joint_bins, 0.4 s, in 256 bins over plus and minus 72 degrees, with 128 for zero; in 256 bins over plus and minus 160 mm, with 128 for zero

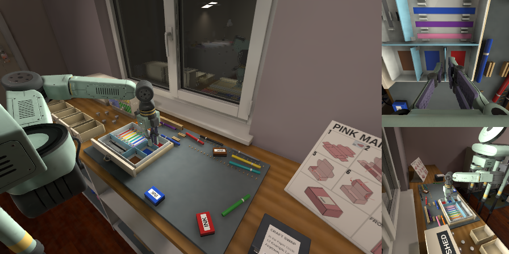R joints -82 107 90 122 76 81 -129, 611 139 73, 0 0 -100, 100 0 0, 13. Torso joints 584. Base. Camera 207 -396 563, 67 51 -54, 61 -79 0

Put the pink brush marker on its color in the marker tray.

128 126 123 115 126 136 173 49 128 128 128 128
